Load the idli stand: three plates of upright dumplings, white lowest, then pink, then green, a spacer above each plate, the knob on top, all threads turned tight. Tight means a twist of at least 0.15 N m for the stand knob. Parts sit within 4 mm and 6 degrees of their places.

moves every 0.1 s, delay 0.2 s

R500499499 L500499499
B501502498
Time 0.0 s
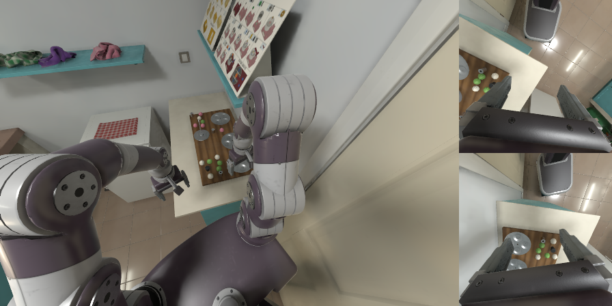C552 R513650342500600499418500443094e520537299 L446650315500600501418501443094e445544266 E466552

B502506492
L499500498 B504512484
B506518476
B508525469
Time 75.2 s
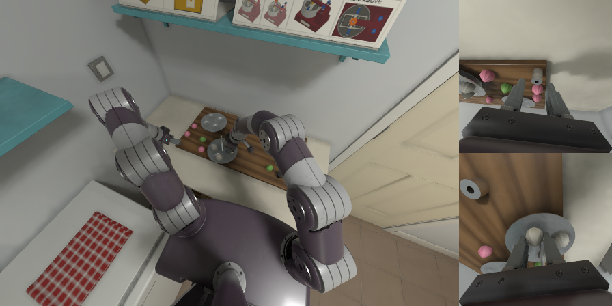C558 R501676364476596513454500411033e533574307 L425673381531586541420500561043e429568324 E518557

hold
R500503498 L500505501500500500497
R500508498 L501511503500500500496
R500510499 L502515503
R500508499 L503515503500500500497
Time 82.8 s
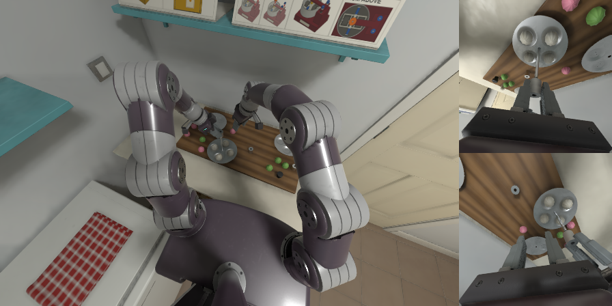C558 R512640374481596520426500433040e540558300 L489645367551586511478500598023e462546313 E518557

L500537498
L500538498
L500537498
L501535498
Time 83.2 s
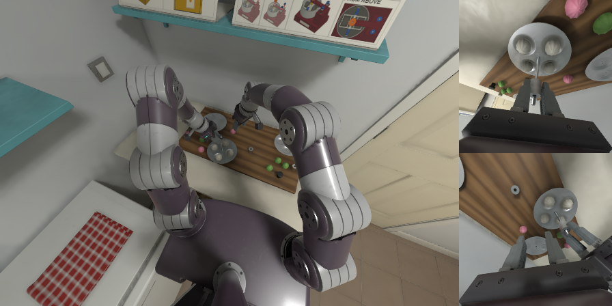C558 R512640374482596520426500433040e540558299 L489660367551586511478500598023e462553321 E518557

L501531498
L500524498
L500516498
L500508498
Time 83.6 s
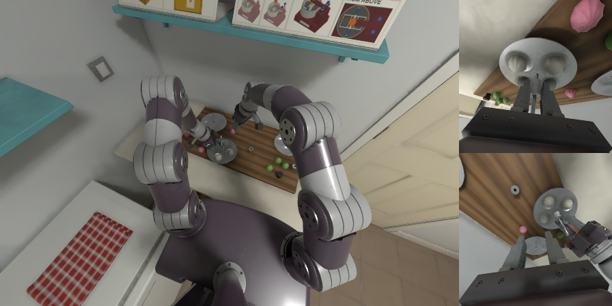C558 R512640373482596520426500433040e540558299 L489673367550586512478500598023e461563328 E518557

hold
hold
hold
L500498498500500500510
L500498498500500500507
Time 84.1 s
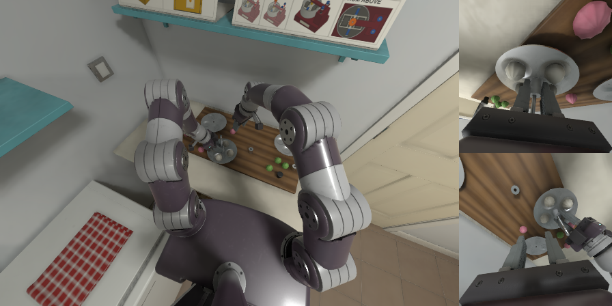C558 R512640373481596520426500433040e540558299 L489675367550586512478500597023e461564329 E518557

hold
L501499499
hold
hold
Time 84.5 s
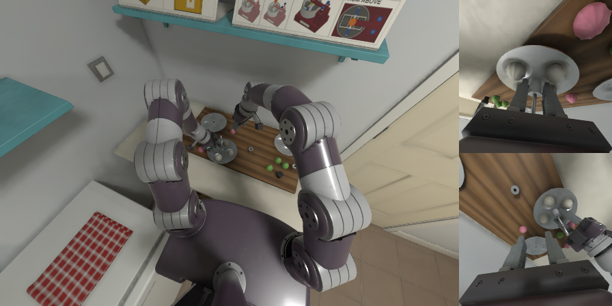C558 R512640374482596520426500433040e540558300 L489675367550586512478500597030e461564329 E518557

hold
hold
R500500497500504501500 L495490497
R499500495499508502500 L489480496500500500509
R497500493499513502500 L483468496499498500500
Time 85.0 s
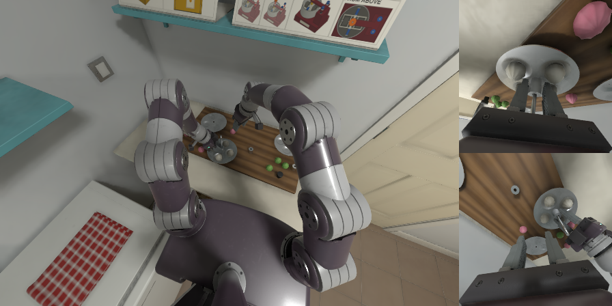C558 R512640373481596520426500433040e540558299 L489675367550586511478500598030e461563328 E518557

R497501491498516503500 L482460498498496499500
R496502491497518504500 L487456502497491498500
R497502491497519504500 L495457507495486498500
R497501491497519504500 L499459510494483497500
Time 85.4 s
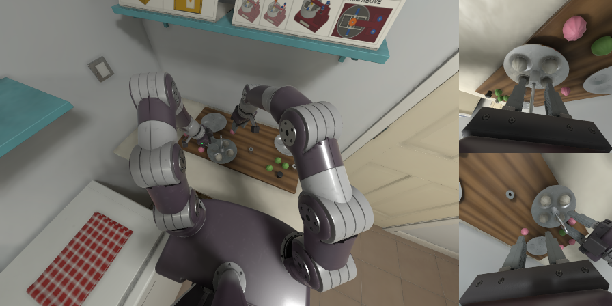C558 R511641371482596521414495449040e539557298 L482661367551585513473501596039e458553320 E518557

R497501491497519504500 L500463511494483497500
R497501491498519504500 L499470510495483497500
R497501491498519503500 L499478510495484497500
R496502491497519504500 L499486510495483497500
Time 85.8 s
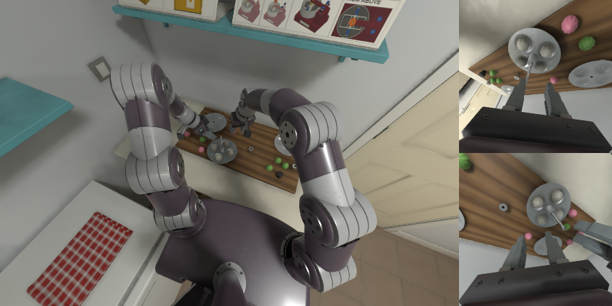C558 R509642368483596522404489475040e538555295 L481645371550585518452510587039e458546313 E518557

R497502491497518504500 L499493510495483497500
R497502492497518504500 L499499510495484497500
R497501491497519504500 L499502508495485498500
R497502491497519504500 L500502506496488498500
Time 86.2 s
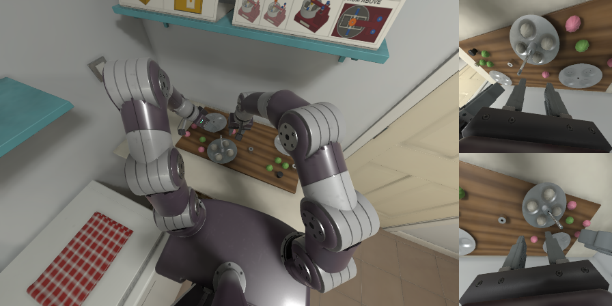C558 R507643365484596523401483503040e537554293 L480640376549584524433519571039e459545313 E518557

R497501491497519504500 L500501504498492499500
R497501491498518503500 L500500501499496499500
R497501491498518503500
R496501491497518504500
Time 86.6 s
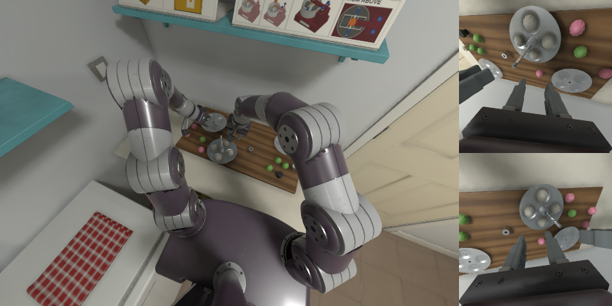C558 R506644362486596523407479531040e536553292 L480642378547584527423524559039e459545314 E518557

R497501492497517504500
R498502493498514503500
R499501494499510502500
R500499496499505501500
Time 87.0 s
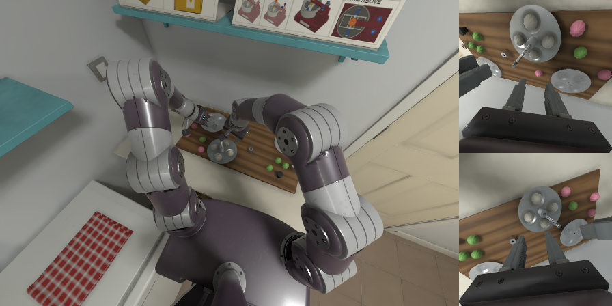C558 R504645359487596523419476554040e535553290 L480642378548584527423525559039e459545314 E518557

R500499498
hold
hold
hold
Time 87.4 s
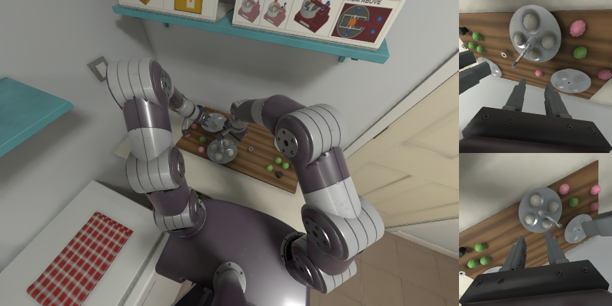C558 R504645358488597523423476559040e535553290 L480642378548584527423525559039e459545314 E518557

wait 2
R512502500 L512502501
R525507503 L524507503
R540512505 L538512506
R549515506 L547514508
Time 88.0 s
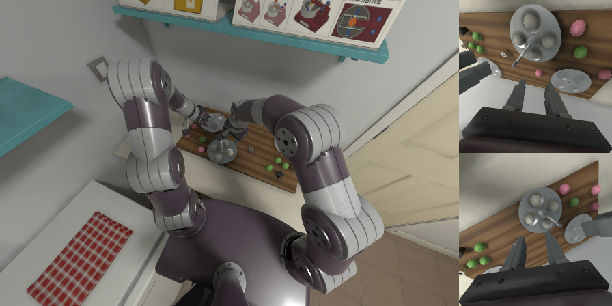C558 R507646358487597523423476559040e538553291 L483642379548584527423525559039e461546315 E518557

R553516507 L551515509
R554517507 L552516508501500500500
R554517507 L552517508
R554517507 L553517508
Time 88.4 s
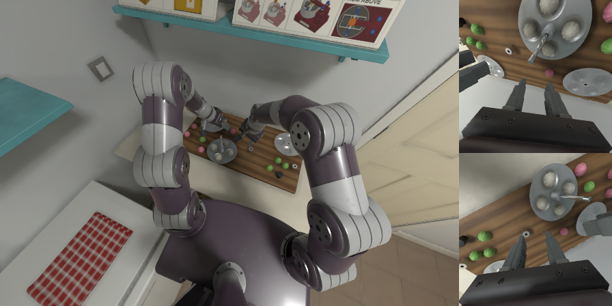C558 R526653361487597523423476559040e546555295 L501649383547584526423525559039e470551321 E518557

R555517507501500499500 L553516509
R555517507 L552515509
R554517507 L552516509501500500500
R554517507 L552516509
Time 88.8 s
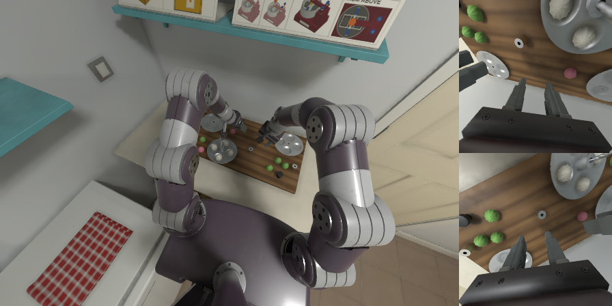C558 R548660365487596523423475559040e557559299 L523657387547584526423525559039e483559327 E518557

R553517507 L552516509
R554516508 L552516510
R553516508 L552516510
R553517507 L552516510
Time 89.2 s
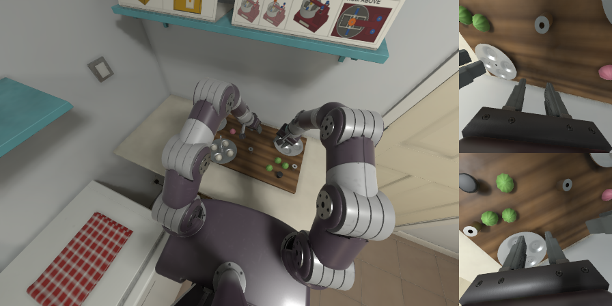C558 R571668368487596523423475559040e569567304 L545664391547584526423524559039e496569331 E518557

R552517507 L551515509
R549515507 L547514509
R539511505 L537511507
R527507504 L526508505
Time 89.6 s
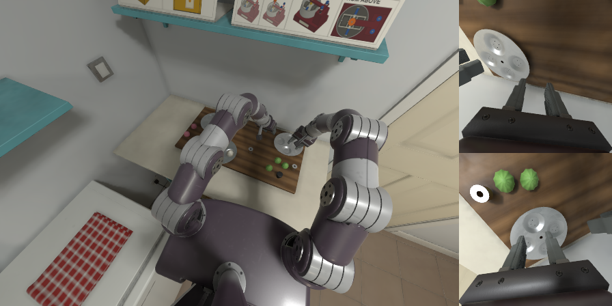C558 R593675372486596523423475559040e581577307 L566671395547585526423524559039e508584334 E518557

R513503502 L513503502501499499500
R503500500
hold
R498499499500500499500
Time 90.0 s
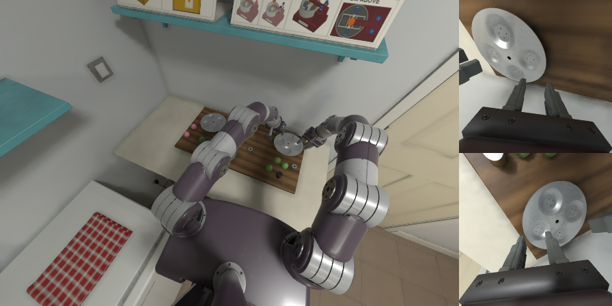C558 R602678373486596523423475559040e585582308 L575675396547584527423524559039e511591334 E518557

hold
hold
hold
hold
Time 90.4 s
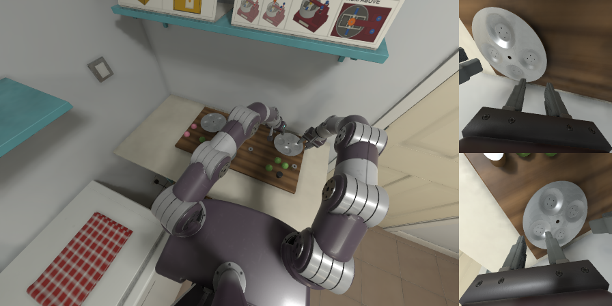C558 R602678373487596523423476559040e585582308 L576674396547584527423524559039e511591334 E518557

hold
hold
L498499500
R498498500 L497499500
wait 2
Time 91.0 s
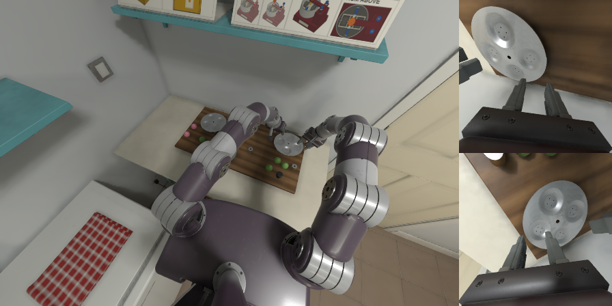C558 R602678373487596523423476559040e585582308 L575674397547584527423524559039e511591334 E518557

R498499499
hold
R498502498 L500502497
R498508495 L501507494
R498513494 L502512493
R498515495 L501515495
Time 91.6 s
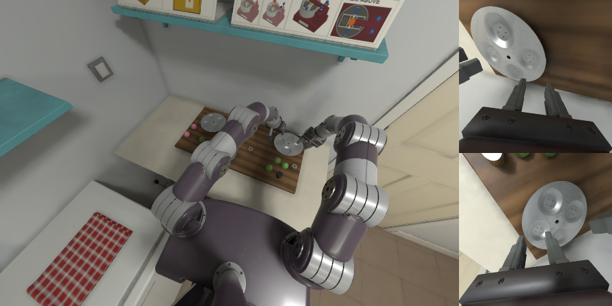C558 R602679373487596523423476559040e585582308 L576675396547584527423524559039e512591334 E518557

R498515498 L500514497
R499514499 L499513498
R499510499 L499509499
hold
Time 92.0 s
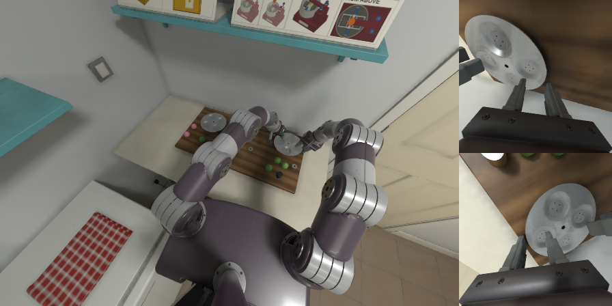C558 R601686372487597523423476559040e585586309 L576682395547584527423524558039e513595334 E518557

hold
hold
hold
hold
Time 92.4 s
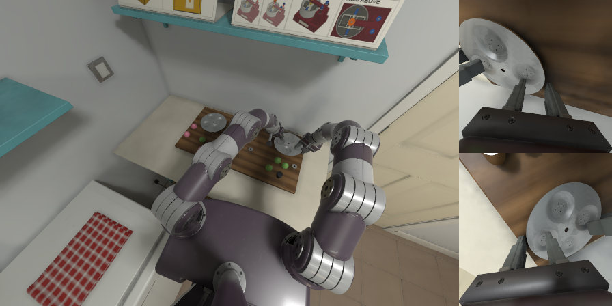C558 R602687372488597523423476559040e586587310 L576683395547584527423524559039e513596334 E518557

R497501500 L500499498
R496501501 L502499497
R495500502 L503499496
R493500503 L503499496
R493499503 L502499497
R495499502 L501499498
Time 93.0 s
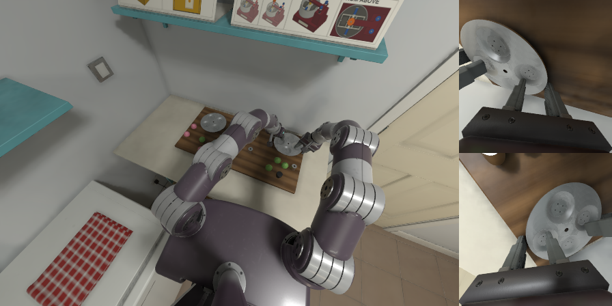C558 R601687373488597523423476559040e585587311 L577683394547584527423524558039e513596334 E518557

R496499502 L502499497
R496497502 L502497496
R496488501 L501488496
R496476501 L500476497
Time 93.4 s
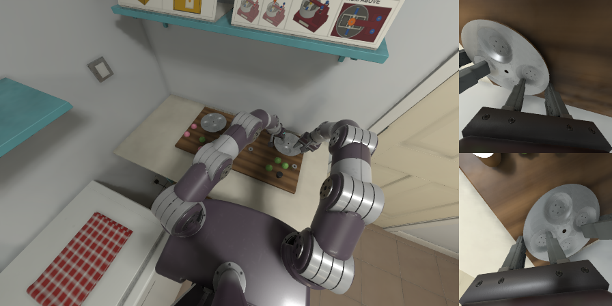C558 R600687373488597522423477559041e585587310 L578683394546584528422524558041e514596333 E518557

R492467501 L497468496
R486464500 L491465495
R476466498 L480467493
R466470497 L470471492
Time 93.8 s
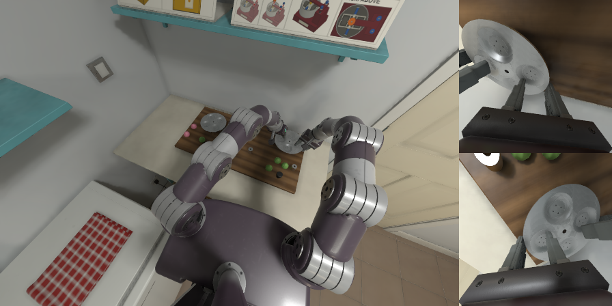C558 R599678372488597522423477559041e582578307 L576674393546584528422523558041e511586332 E518557

R459474496 L464475492
R456476496 L461478491
R456477496 L460479491
R456478495 L460479490
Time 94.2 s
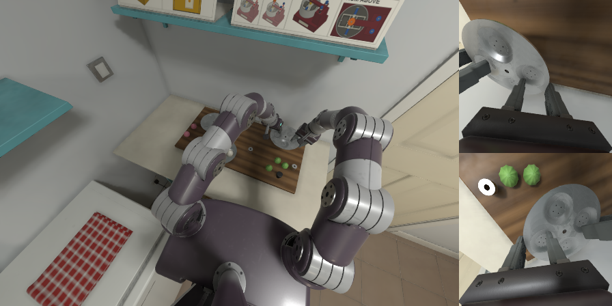C558 R586667370488597522423477559041e573568304 L564663392546584528422523558041e503572329 E518557

R456479495 L461479490
R456478495 L461480490
R456478495 L460480490
R456478495 L460480490
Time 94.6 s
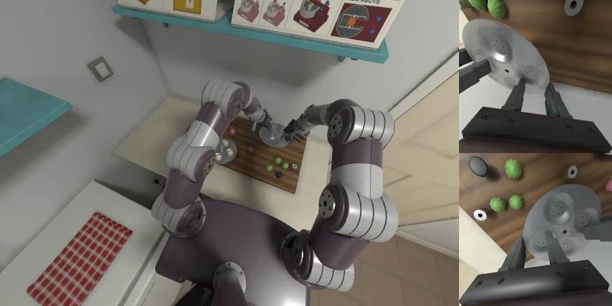C558 R569659368489597522422477559042e564560299 L547654389547584529422523558041e492560326 E518557

R456478495 L461480491
R456477495 L461480491
R457478495 L461480490
R457479495 L461480490
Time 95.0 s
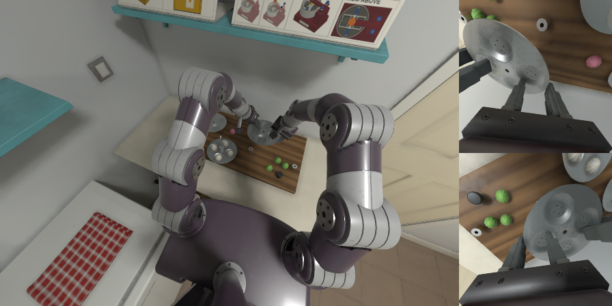C558 R552651365489597522422478559041e556554295 L530646387547584529422523558041e482552321 E518557

R456479495 L460482490
R455482495501500502500 L459485490
R454488495 L458491490
R454495495 L458498490
